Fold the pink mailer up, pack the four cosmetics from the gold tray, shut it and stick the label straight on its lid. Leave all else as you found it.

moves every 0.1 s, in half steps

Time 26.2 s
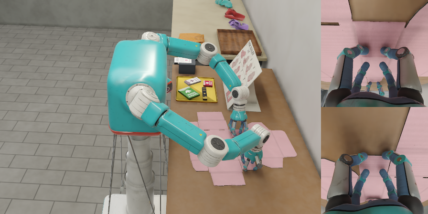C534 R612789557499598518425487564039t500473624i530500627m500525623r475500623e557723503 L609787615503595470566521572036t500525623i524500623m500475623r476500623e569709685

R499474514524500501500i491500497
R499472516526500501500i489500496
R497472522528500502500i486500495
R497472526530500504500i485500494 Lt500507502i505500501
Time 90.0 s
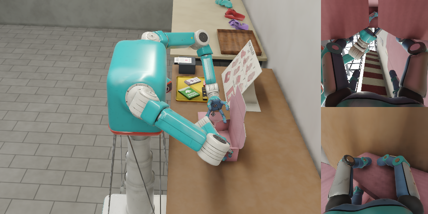C534 R587786569557582502439540568016t500483620i516500619m500512618r490500619e557717499 L581763619502509400571570508106t500560623i559500623m500441623r440500623e561703715

R504524498t500504498i492500497m500495498r510500495 L496518506
R504518498t500514492i479500488m500483489r522500484 L496504506
R504514498t500522485i470500476m500473478r531500472 L496488506
R504510498i469500475r531500471 L496476504498500500500t500502500i514500494
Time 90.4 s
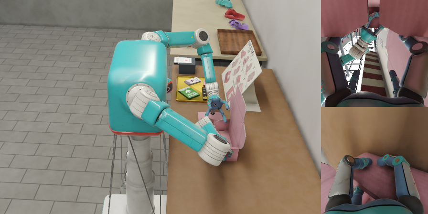C534 R587786569556583503439539568012t500485619i516500619m500511617r490500619e557717499 L580762620502511401570570509111t500566622i574500619m500441623r440500623e560701716

L498478500t500496502i504500498
Lt500494502i487500505
Li482500507
Lt500497500i483500506
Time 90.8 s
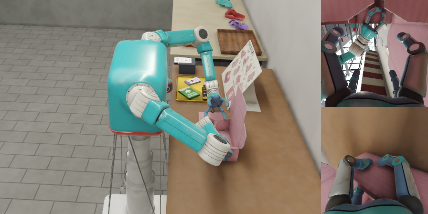C534 R587786569556583503439539569012t500486619i515500619m500511617r490500619e557717499 L580759620503510401571570509107t500561623i570500620m500441623r440500623e560699717

hold
L500502504504500498500i493500501m500504500r503500500
L495498522527496489500t500492500i487500501m500512500r511500500
L488494541551492481500t500491500i487500500m500512500r511500500
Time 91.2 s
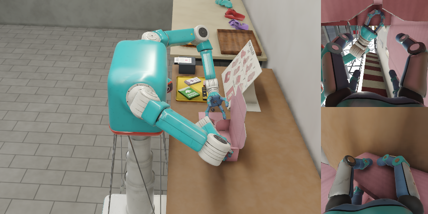C534 R587786569556583503439539569012t500486619i515500619m500511617r490500619e557717499 L580759622504518402573567515101t500559623i558500623m500444623r443500623e559695719

L485492551561490477500t500490500i488500500m500512500r511500500
L483492551563490477500t500493500i489500500m500512500r511500500
L483494549563492479500t500495500i488500500m500512500r512500500
L483498551563492481500t500495500i488500500m500512500r512500500e453502549
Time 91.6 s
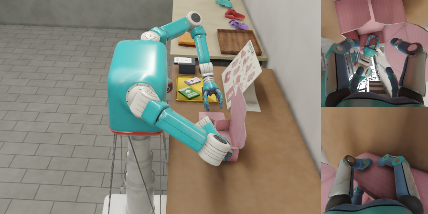C534 R588786569556583503439539569012t500486619i515500619m500511617r490500619e557717499 L577757634517558421579539546076t500548623i544500623m500458623r456500623e549683731

L491510558559492487500t500493500i488500500m500512500r512500500e477484519
L501524560554492497500t500491500i488500500m500512500r512500500
L508546571549494513500t500488500i488500500m500510500r512500500
L515568585549494527500t500488500i495500500m500505500r506500500
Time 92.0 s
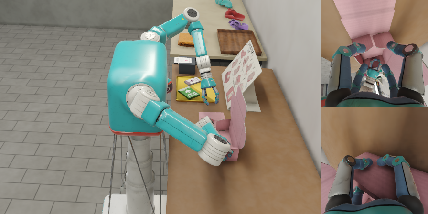C534 R588786569556583503439539569012t500486619i515500619m500511617r490500619e557717499 L576762648521585452577515561054t500539623i530500623m500471623r470500624e547678731

L523580591548492533500t500488500i495500500m500504500r505500500
L521582587544492533500t500498500i496500499m500504499r505500499e539502456
L514584565533494524500t500490497i480500493m500518493r519500493
L508584535519496513500t500496500i499500500m500501500r501500500
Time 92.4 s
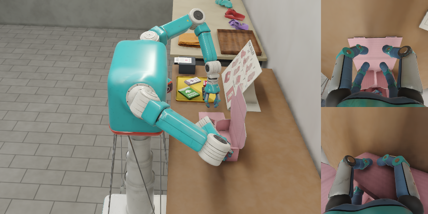C534 R588786569556583503439539569012t500486619i515500619m500511617r490500619e557717499 L580780667502598481571512570038t500529623i523500622m500478622r478500622e554678723

L501574514t500489497i488500495m500512495r513500495
L500556502t500500501i508500503m500492503r492500503
L500534494502500500500t500501501
L501514484
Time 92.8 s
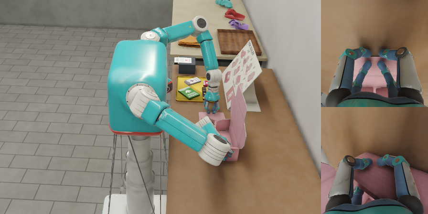C534 R588786569556583503439540569012t500486619i515500619m500511617r490500619e557717499 L580791669500599486570510571026t500520620i518500621m500480621r481500621e558686720

L497514478t500506504i507500503m500494502r494500502
L497514478t500506503i507500502r495500501
L495514480t500506503i507500502m500496501r495500501
Lt500507503i507500503
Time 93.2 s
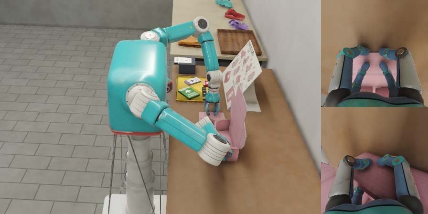C534 R588786569556583502439540569012t500486619i515500619m500511617r490500619e557717499 L581791666501599487570509571032t500522622i524500622m500476623r475500623e559686717

R500510498 L495516486t500507503m500497501r499500500
Lt500507503r501500500
L495516488494500502500t500508503
hold
Lt500508503i504500503m500499500
Lt500509503m500500501
L495514490m500501500
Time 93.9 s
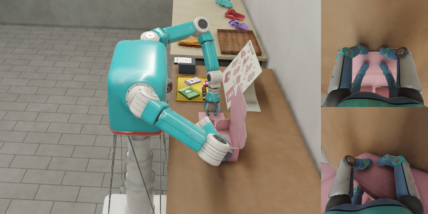C534 R588786568556583503439540568012t500486619i515500619m500511617r490500619e557717499 L581791665500599487570509571036t500523623i525500622m500473624r475500623e560686717

L494510494i504500504
L494504496484500501500t500509503
L494500498470498502500
L494496500462498502500
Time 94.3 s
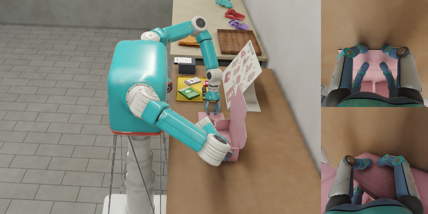C534 R588786568556583503439540568012t500486619i515500619m500511617r490500619e557717499 L581789665500597474570518569041t500529625i528500625m500474624r475500623e556687722

L494494500460498500500t500504501i501500501
L496492500458498500500t500502501
L500490500458500500500t500499500i498500499
L500488500460500498500t500498499i495500498
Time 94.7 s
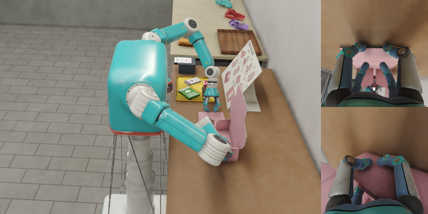C534 R588786568556583503439540568012t500486619i515500619m500511617r490500619e557717499 L580787666499585448570537561043t500531625i531500626m500474624r475500623e546694734

L502486500460498498500t500496499i494500497
L500488498460498500500t500496499i492500497
L500488498460500500500t500496499i490500497
L500486494460500498500i489500497
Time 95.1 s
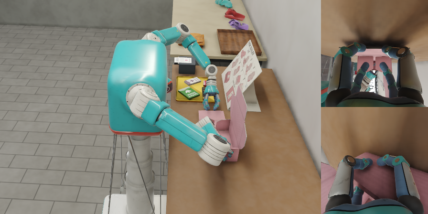C534 R588786568556583502439540568012t500486619i515500619m500511617r490500619e557717499 L580784667500568427570552548040t500528624i531500625m500474624r475500623e535705742

L500484492460500498500t500495498i488500496
L501480488462500500500i488500496
L501478484466498500500t500496498i489500497
L501480488474498499500t500499500i499500501
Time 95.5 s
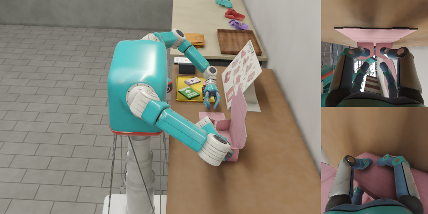C534 R588786569556583503439540569012t500486619i515500619m500511617r490500619e557717499 L580779665500547412570563534036t500524622i520500621m500474624r475500623e529715744

L499482490478500499500t500501500i504500502
L501484488482500499500
L501486488488500499500
L499492490494500500500
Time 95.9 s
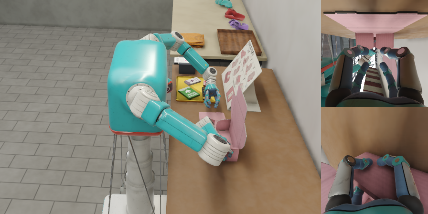C534 R588786569556583503439540569012t500486619i515500619m500511617r490500619e557717499 L580775662500537407571565527037t500525623i524500623m500474624r475500623e527718743

hold
hold
L500498498t500502500i503500500m500499499r498500500
L500496494t500511500i511500500m500490499r490500500
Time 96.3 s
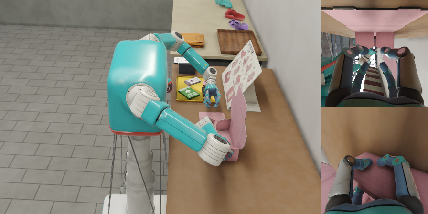C534 R588786569556583503439540569012t500486619i515500619m500511617r490500619e557717499 L580775661501537407571566527038t500526623i525500623m500474623r474500623e527718743

L500496492t500514501i515500501m500486500r486500500
L499498490i512500500m500488500
L499500488t500506500
L501502488504500500500
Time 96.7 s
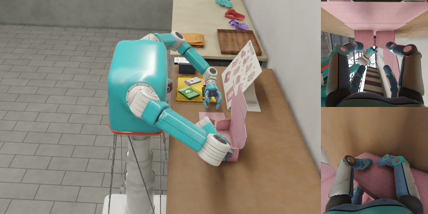C534 R588786569556582503439540569012t500486619i515500619m500511617r490500619e557717499 L580774659501537407571565527063t500539623i538500623m500462623r462500623e528718743

L501502486506500500500
L499500484508500500500i501500500
L497490486512500501500
L501474490514500501500
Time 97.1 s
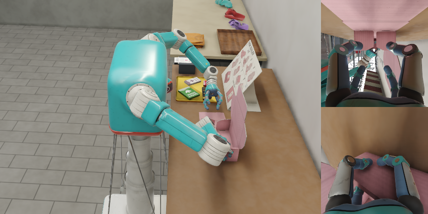C534 R588786569556583503439540569012t500486619i515500619m500511617r490500619e557717499 L580772656500544410570563532064t500539623i539500623m500461623r461500623e530715743

L499458480512500501500
L500446468510500499500
L499444452508500500500
L499448438508500500500
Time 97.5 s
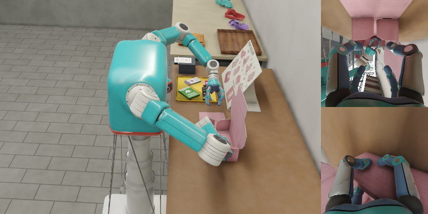C534 R588786569556582503439540569012t500486619i515500619m500511617r490500619e557717499 L580761647501551414570561537064t500539623i539500623m500461623r461500623e535705742

L498458430e548454471
L500466428502500500500e548462467
L500476430e546478463
L499482442
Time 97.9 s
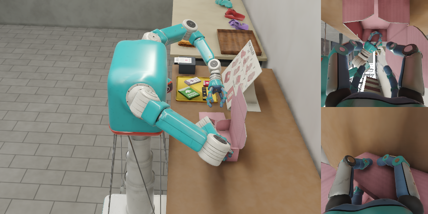C534 R588786569556583503439540569012t500486619i515500619m500511617r490500619e557717499 L580753632501552415570560537064t500539623i539500623m500461623r461500623e545697735

L498476496506500500500
L499468556512500499500
L499478592522500499500
L499496594526500501500
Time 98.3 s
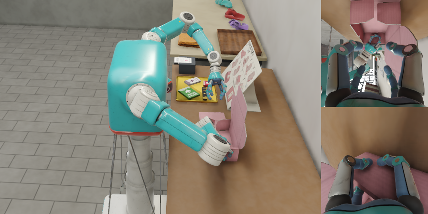C534 R588786569557582503439540569012t500486619i515500619m500511617r490500619e557717499 L580748644501562422570555545064t500539623i539500623m500461623r461500623e542687738

L499502558518502501500
hold
L500504502
hold
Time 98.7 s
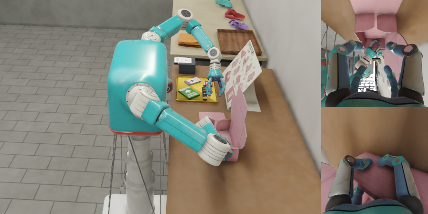C534 R588786569556582503439540569012t500486619i515500619m500511617r490500619e557717499 L580749649500566425570553547064t500539623i539500623m500461623r461500623e538683740

L500508506504500500500t500496500i496500500m500504500r504500500
L500536528520500499500t500488500i488500500m500512500r512500500
L501568554538500500500t500488500r512500500
L500584566546500501500r509500500
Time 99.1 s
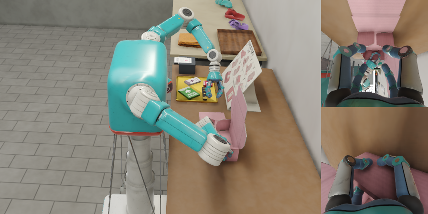C534 R588786569556582503439540569012t500486619i515500619m500511617r490500619e557717499 L580759658500579439570543556045t500529623i530500623m500471623r470500623e540681738

L500588564550500501500t500491497i487500496m500513496r514500496
L501594548554500499500t500497500i497500500m500503500r503500500
L502600530554500499500t500492497i488500496m500512496r512500496
L505594516546500499500t500483492i477500488m500523488r524500487
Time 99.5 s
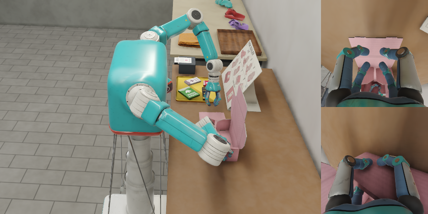C534 R588786569556582503439540569012t500486619i515500619m500511617r490500619e557717499 L581780668500596474570519568028t500521621i520500621m500480621r480500621e550678728

L504584508534500500500t500496499i494500498m500506498r507500498
L502564504518500499500t500507503i509500504m500491504r491500504
L500546500i516500508
L499524490
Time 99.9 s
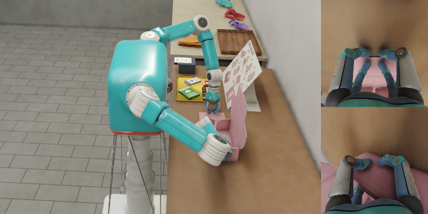C534 R588786569557582503439540569012t500486619i515500619m500511617r490500619e557717499 L581791669501599485570510570027t500520621i519500621m500479622r480500622e559683718

L497512482t500506503
L497514476t500506503i507500502r496500501
L497514478t500506503i506500503m500496501r496500501
L495514482t500506503i506500503
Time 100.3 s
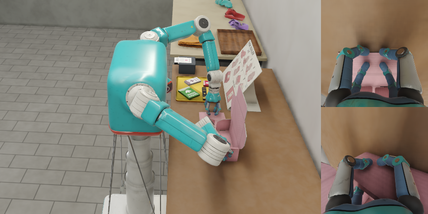C534 R588786569557582503439540569012t500486619i515500619m500511617r490500619e557717499 L582791666501599487570509570033t500522622i523500622m500476623r475500623e560683715

Lt500506503i506500503m500497501r499500500
Lt500507503r501500500
Lt500507503i505500503m500500501
Lt500508503i505500503
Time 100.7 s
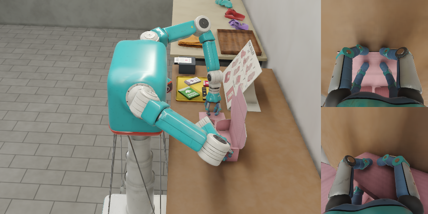C534 R588786569557582503439540569012t500486619i515500619m500511617r490500619e557717499 L582791666501599487571508570035t500523622i524500622m500474624r475500623e561683715

Lm500501500
L493516490496500504500t500508503i505500504
L492512492t500508503
L490508493494500502500t500508503
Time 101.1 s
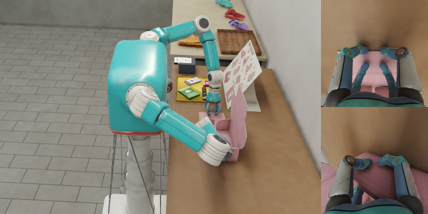C534 R588786568556583503439540568012t500486619i515500619m500511617r490500619e557717499 L582790665500599487571509570037t500525624i525500624m500475624r475500623e561683715

L490504495480498503500i505500503
L490498497466498502500t500506502
L492496500460500502500i503500501
L494494500460500502500
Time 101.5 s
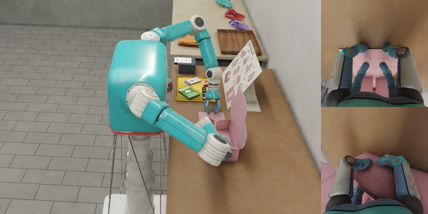C534 R588786568556583503439540568012t500486619i515500619m500511617r490500619e557717499 L581788665499594466571525566042t500530625i530500626m500475624r475500623e555686724

L498492502460498500500t500500499i500500499
L500490502460498500500t500498499i497500499
L502488502460500500500t500497499i495500499
L500486500460500498500t500497499i493500498
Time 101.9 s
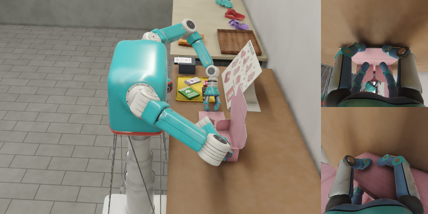C534 R588786568556583503439540568012t500486619i515500619m500511617r490500619e557717499 L581786666499581441570542557041t500529625i532500625m500475624r475500623e543697737

L500486498460500498500t500496499i492500498
L500488496460500500500i490500497
L500486494460500500500t500496499i488500497
L500482492460498498500t500498499i487500496
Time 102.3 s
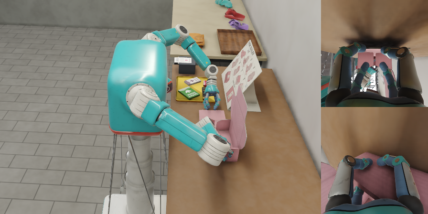C534 R588786568556583503439540568012t500486619i515500619m500511617r490500619e557717499 L580783667499562421571556543037t500525623i531500624m500475624r475500623e533708742

L501478486462498498500i487500496
L501478482466498500500i488500497
L501480480472500500500i491500498
L499482480476500499500i501500501
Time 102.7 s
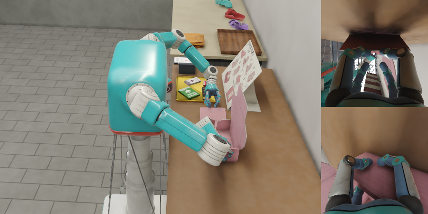C534 R588786568556582502439540569012t500486619i515500619m500511617r490500619e557717499 L581778665500544410570564532034t500523622i518500621m500475624r475500623e529715743

L497484478482500499500t500502502i505500502
L497486478486502499500t500503502i506500502
L497492482t500504502i506500502
Lt500505502i506500502
